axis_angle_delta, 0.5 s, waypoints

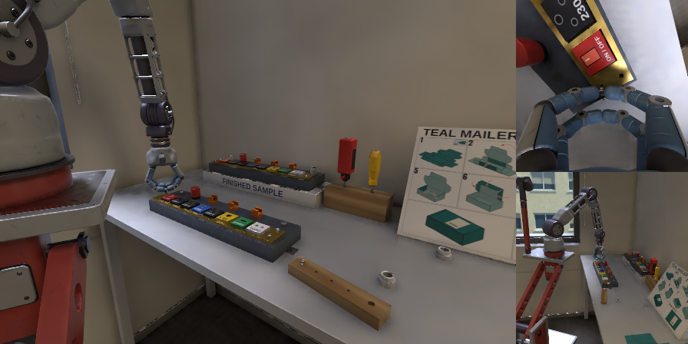R 640 -231 54, 0 0 -100, 2 100 0, 5, tips 18 -10 130, 18 11 130, -18 6 129, -18 -7 129. Camera -221 -188 324, 88 -39 -25, -41 -91 -1

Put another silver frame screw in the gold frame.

position: -0.1 0.0 -0.8; rotation: 0.20 -0.62 -0.76 0.5; gripper: 0.0; thumb: 0.0 0.2 -0.1; index: 0.0 -0.4 -0.2; middle: 0.0 -0.3 -0.1; ring: 0.0 0.3 -0.1
